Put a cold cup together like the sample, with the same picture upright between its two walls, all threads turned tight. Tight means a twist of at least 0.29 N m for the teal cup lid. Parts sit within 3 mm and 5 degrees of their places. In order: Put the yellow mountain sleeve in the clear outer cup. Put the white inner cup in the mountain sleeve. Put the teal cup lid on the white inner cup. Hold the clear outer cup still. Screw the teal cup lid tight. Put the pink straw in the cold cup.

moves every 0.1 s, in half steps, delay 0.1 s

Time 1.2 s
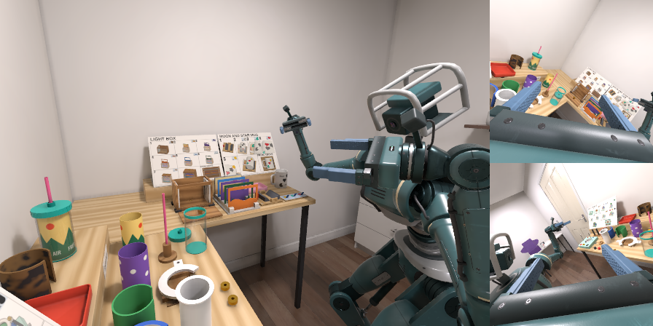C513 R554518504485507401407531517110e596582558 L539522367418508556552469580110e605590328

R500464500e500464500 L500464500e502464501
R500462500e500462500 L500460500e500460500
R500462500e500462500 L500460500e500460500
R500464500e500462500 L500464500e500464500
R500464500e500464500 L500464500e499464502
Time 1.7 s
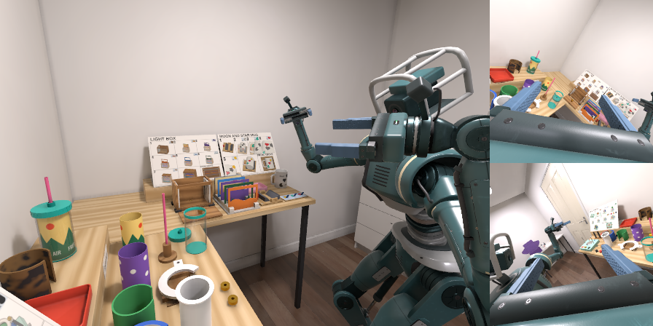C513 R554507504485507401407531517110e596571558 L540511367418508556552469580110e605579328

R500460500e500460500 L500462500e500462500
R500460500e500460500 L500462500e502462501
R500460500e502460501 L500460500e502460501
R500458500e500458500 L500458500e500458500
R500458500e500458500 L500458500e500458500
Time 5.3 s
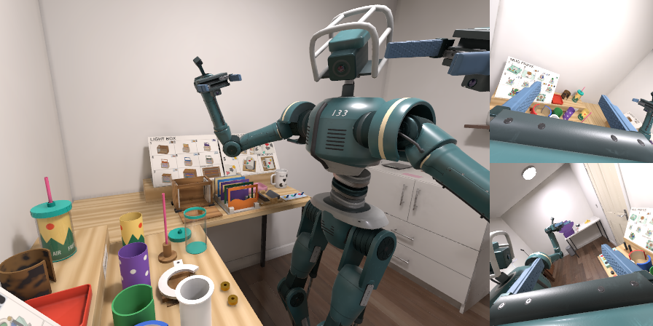C513 R481479445547507412415532457110e483542514 L552483327400508495493469595110e628551337

hold
hold
hold
hold
R489514498503506499500 L488510512498504499500
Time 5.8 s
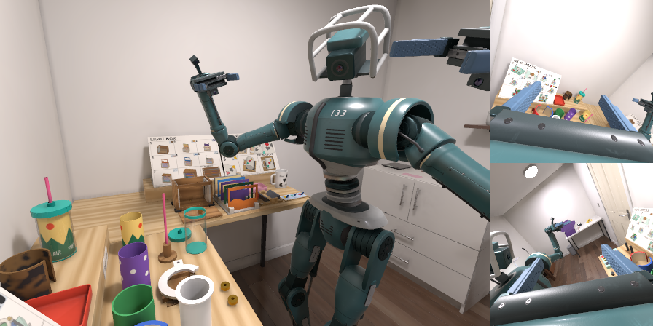C513 R480479444549507413416531456110e481542512 L553483326400508494492469595110e628551338

R480530498506512501500 L478522526497508498500
R470544496510516503500 L469532537496510495500
R461556496512522503497 L462538545492512493500
R454568496515526502500 L454548554491516492500
R447574495517530503495 L448554565491518492500
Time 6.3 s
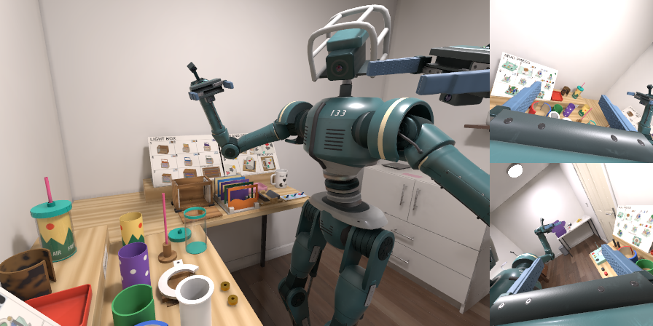C513 R474488443537514408411533469110e483546518 L547490334401511500497473596110e628554339

R445578495517532503500 L443558569491518492500
R445578495517532503500e521522531 L443558569491520492500
R445578498519530504500e520520526 L444558567491520492500
R445578498519530504500 L444560567491520492500
R445578498517532503500 L445560570489520491500
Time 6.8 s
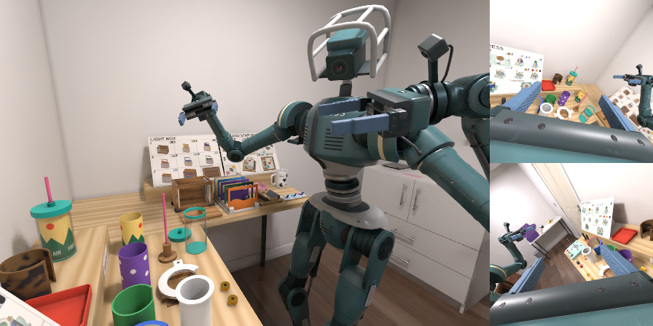C513 R460507441512527405406533497105e489551527 L533503350403518515511480597110e627557341

R444580497517532503496 L445560570489520491500
R444578500517532503500 L443558569491518492500
R444578500517532503500 L443560566491518492500
R446578501517530503500e512516503 L444560567489520491500
R446578501517530503500 L445558565489520491500
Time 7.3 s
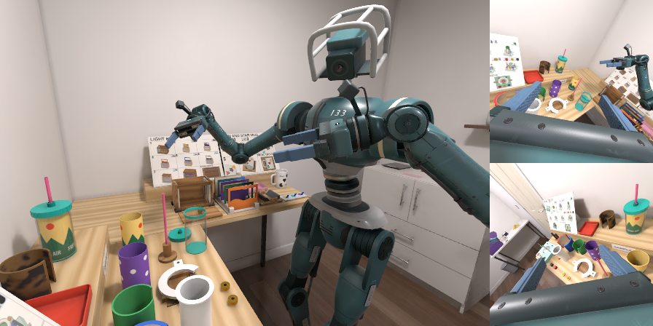C513 R445528441484542411409528530101e493555532 L517520369409528530528488595110e622553337

R446580501519532504500 L444558567489520491500
R445576503519532504496 L443560566491518492500
R444576504517532503500 L443560566491518492500
R447576504517532503495 L444558564489518491500
R449578505517532503500 L444558564488520493500
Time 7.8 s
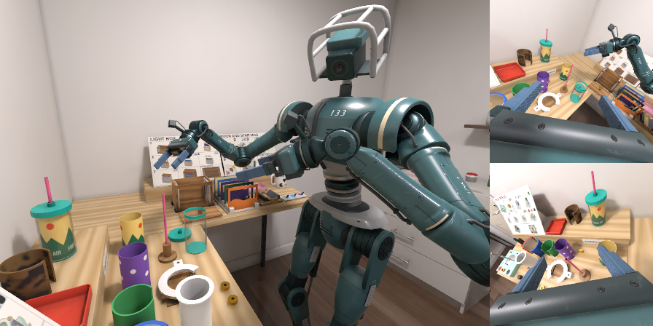C513 R430550441458555427421518559097e495559530 L502536388418538543544494590110e601559338

R449578505517532503500 L444560564488520493500
R449576505517530503500 L444560564489518491500
R447576504517530503500 L444560567489518491500
R450572498514526504500 L444558564491518492500
R456566493510518503497 L446558561491518492500
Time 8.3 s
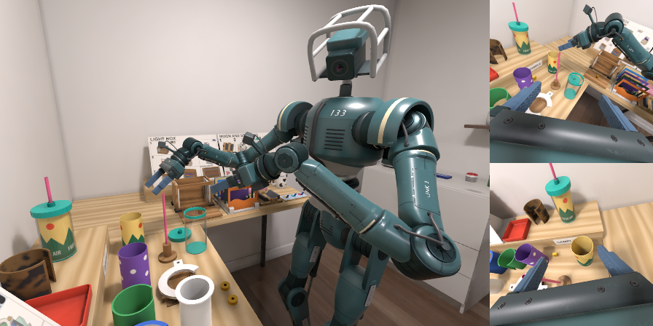C513 R414573442438563454443504582095e495563521 L486554408431550553561499579110e581564347

R467546492504510500497 L454550552491516492500
R481528493502504501497 L460542544492512493500
R491510495500500500497 L468532535493510496500
R498504499500500500497 L476526530495508497500
R500498500 L486514515
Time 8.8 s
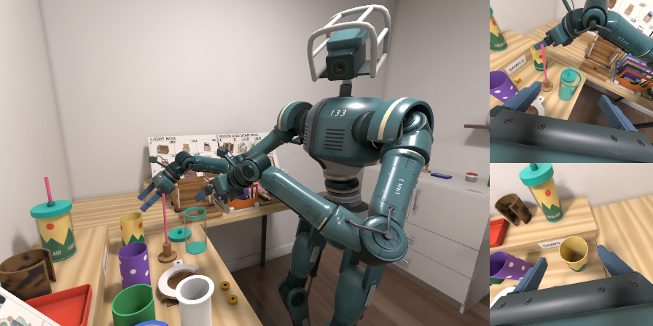C513 R407584440433565463451499587094e495565514 L474567422443558558572501569110e566564357

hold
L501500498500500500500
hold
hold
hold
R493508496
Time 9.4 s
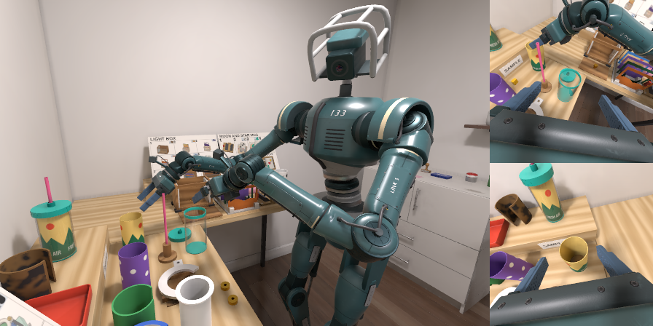C513 R407584440433564463451499587092e495565514 L472569424445559559573501568110e564564358

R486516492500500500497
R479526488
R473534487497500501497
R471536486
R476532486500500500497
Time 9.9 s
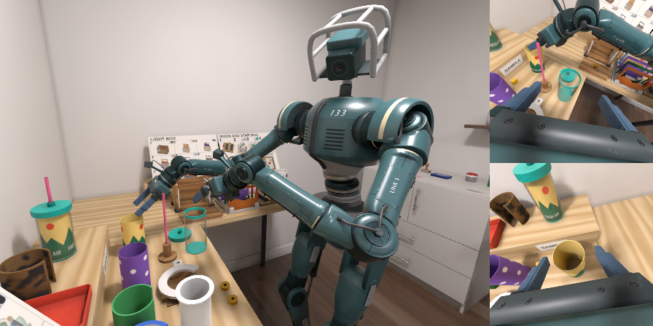C513 R402589438433564463451500587086e494564510 L472569424445559559573501568110e564564358

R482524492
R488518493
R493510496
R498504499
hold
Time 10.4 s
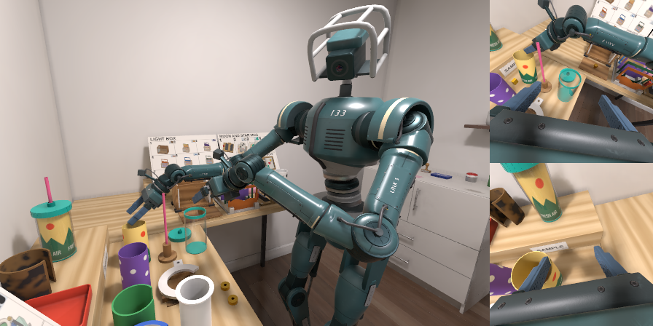C513 R398595435433564463451500587083e493563504 L472569424445559559573501568110e564564358

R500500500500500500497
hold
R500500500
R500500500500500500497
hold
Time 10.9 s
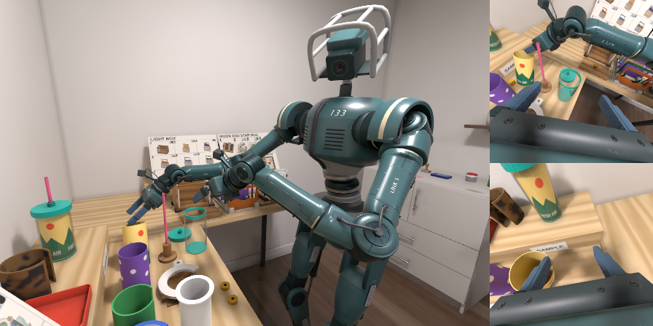C513 R398595435433564462451500587080e493563504 L472569424445559559573501568110e564564358

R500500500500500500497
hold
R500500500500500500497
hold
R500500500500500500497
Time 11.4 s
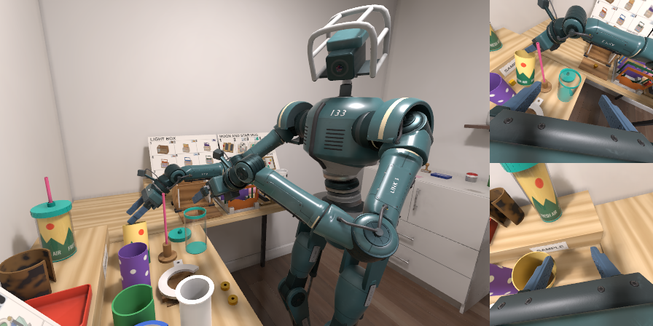C513 R398595435433564462451500587071e493563504 L472569424445559559573501568110e564564358

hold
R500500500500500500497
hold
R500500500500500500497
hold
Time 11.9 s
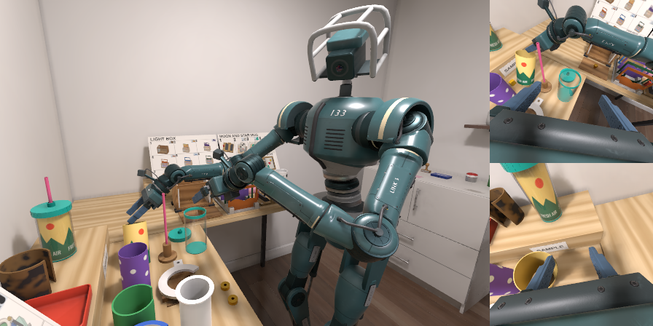C513 R398595435433564462451500587065e493563504 L472569424445559559573501568110e564564358

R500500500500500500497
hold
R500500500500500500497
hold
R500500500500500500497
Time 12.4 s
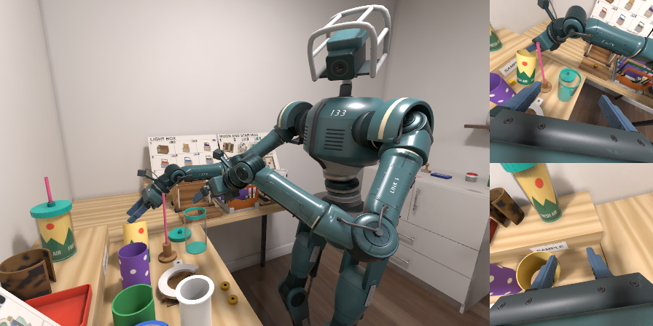C513 R398595435433564462451500587056e493563504 L472569424445559559573501568110e564564358

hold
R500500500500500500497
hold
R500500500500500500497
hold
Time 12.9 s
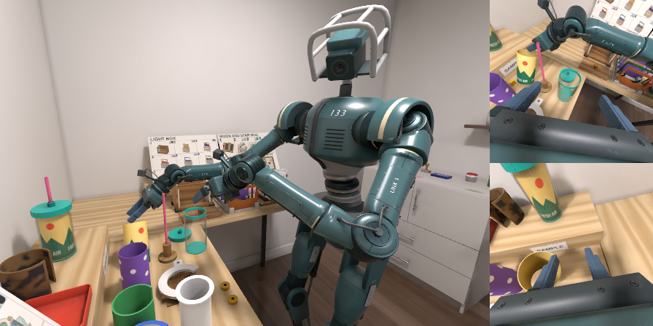C513 R398595435433564462451500587050e493563504 L472569424445559559573501568110e564564358

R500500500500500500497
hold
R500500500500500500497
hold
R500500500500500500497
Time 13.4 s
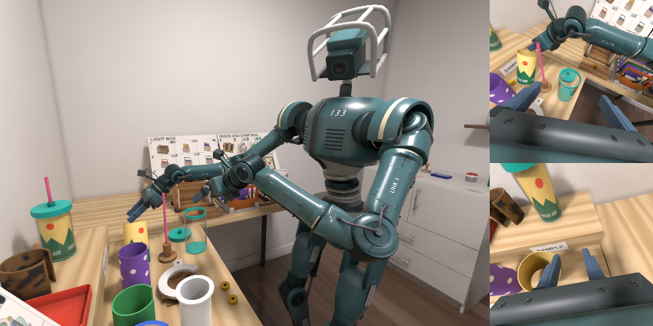C513 R398595435433564462451500587041e493563504 L472569424445559559573501568110e564564358

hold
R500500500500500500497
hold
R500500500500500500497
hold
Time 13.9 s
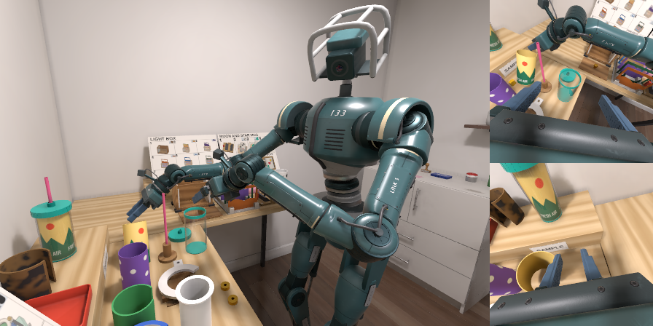C513 R398595435433564462451500587035e493563504 L472569424445559559573501568110e564564358

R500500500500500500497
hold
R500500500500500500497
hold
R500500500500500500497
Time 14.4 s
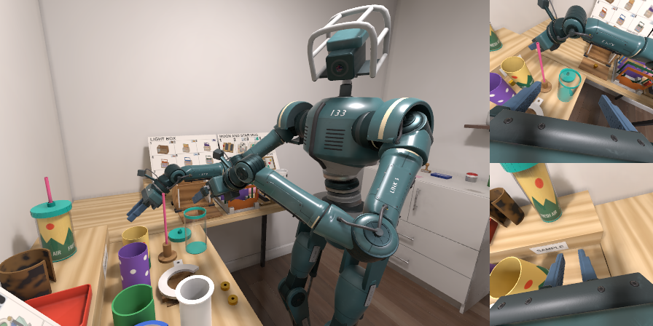C513 R398595435433564463451500587026e493563504 L472569424445559559573501568110e564564358

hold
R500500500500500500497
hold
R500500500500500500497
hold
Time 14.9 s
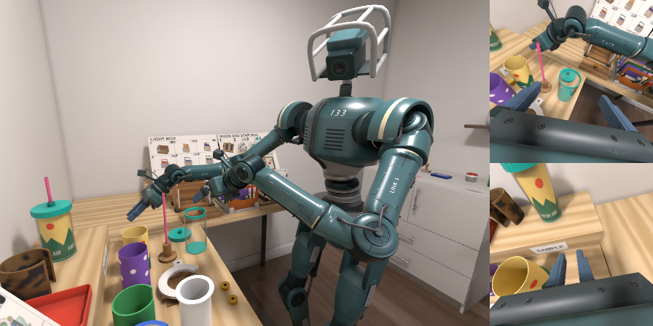C513 R398595435433564463451500587020e493563504 L472569424445559559573501568110e564564358

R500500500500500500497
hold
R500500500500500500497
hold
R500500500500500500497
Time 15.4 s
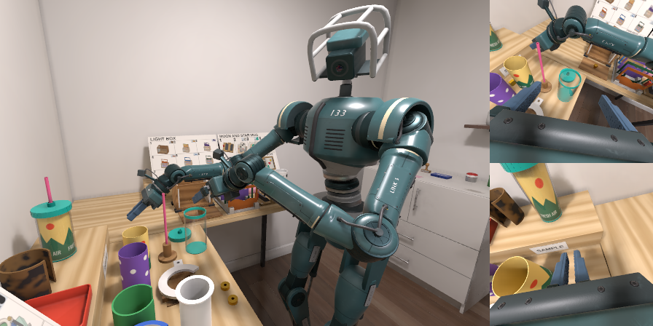C513 R398595435433564463451500587011e493563504 L472569424445559559573501568110e564564358

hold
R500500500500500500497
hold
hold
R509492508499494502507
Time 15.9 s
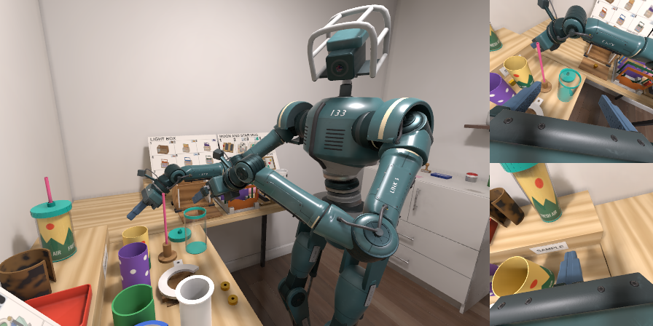C513 R398595435433564463451500587000e493563504 L472569424445559559573501568110e564564358

R519482516497488501518
R534468529496480502500
R550456541496470502522e518502587
R563452551496464502500
R570452550494464503518
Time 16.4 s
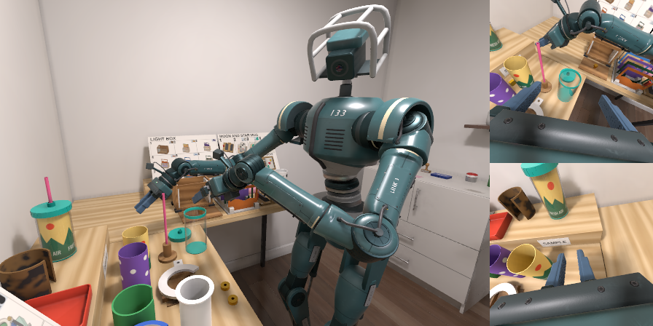C513 R405589442438562452439500579027e495564518 L472569424445559559573501568110e564564358

R582462550494466503500
R593472547496466502514
R599484544496468502500
R602494544496472502510
R603500542496474502500
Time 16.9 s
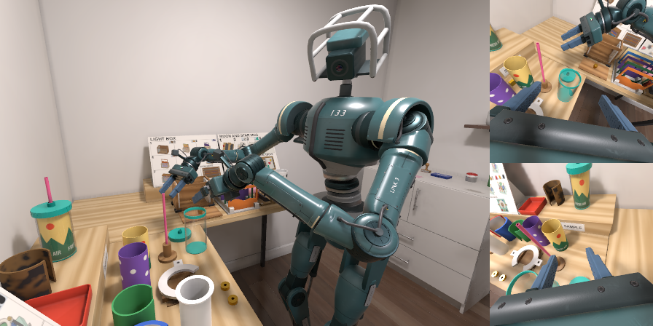C513 R425580454453559434419501559054e505558546 L472569424445559559573501568110e564564358

R604504540497476501508
R605510538497476501500
R602512536496478500508e541412568
R587512530497482501500e524402554
R573510522497486501500e523436532
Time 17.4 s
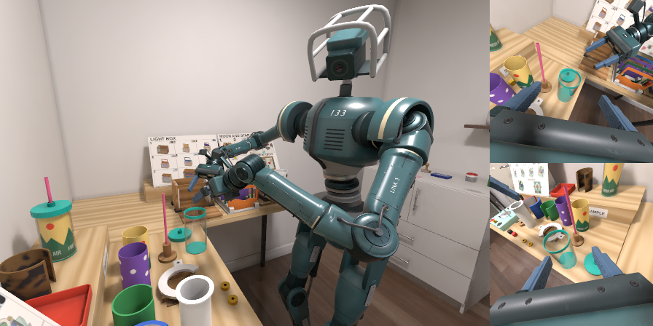C513 R456582467469555423407501538079e519541568 L472569424445559559573501568110e564564358

R568508519497486501506e550496522
R571510525497486501500e579538519
R580512533497484501503
R570508527497486501500
R545506517499490502500
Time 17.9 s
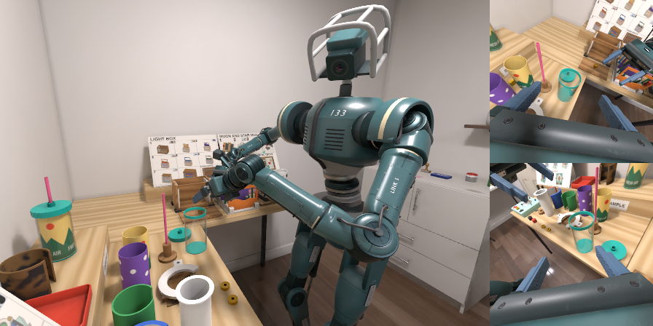C513 R474584473478553418404501527088e536539575 L472569424445559559573501568110e564564358

R524504507500494500500
R508502502
hold
hold
hold
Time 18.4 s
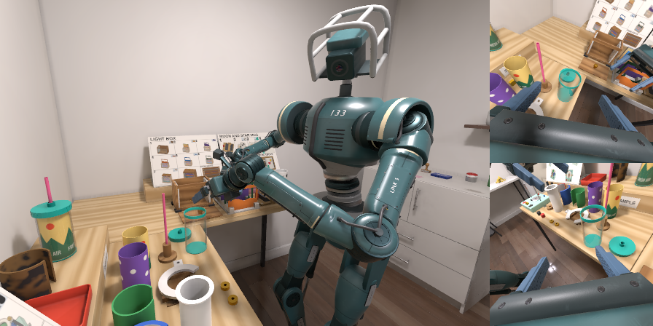C513 R483585477483553417402500520088e543541576 L472569424445559559573501568110e564564358

B506500500
B519500500
B535500500
B546500500
B547501501
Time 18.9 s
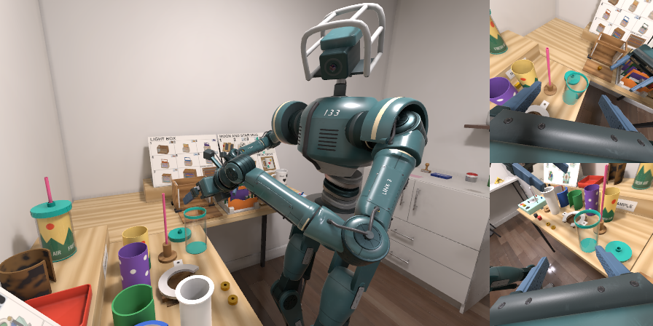C513 R477585473483552417402500521088e537541572 L466569421444559558573501568110e557564355

B540501501
B526500500
hold
hold
hold
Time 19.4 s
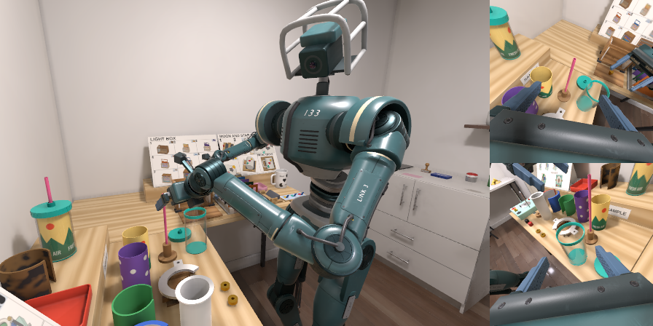C513 R460585465483553417402501520088e520541564 L449569412445559559573501568110e542564347

hold
hold
hold
hold
L491504499500496500500
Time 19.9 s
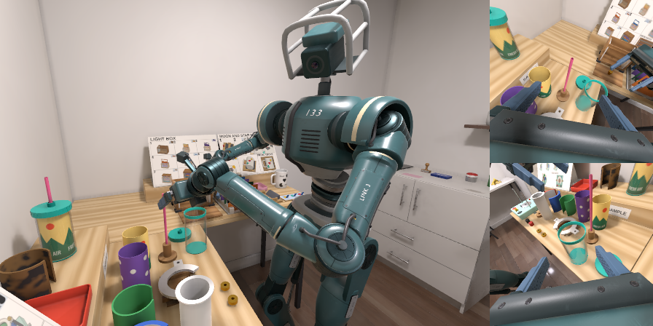C513 R461585465483553417402500520088e521541564 L450569413445559559573501568110e542564347

L477512496498492499495
L459522495499486497500
L442528492499478497492
L427538490498472496500
L418542489498468496495
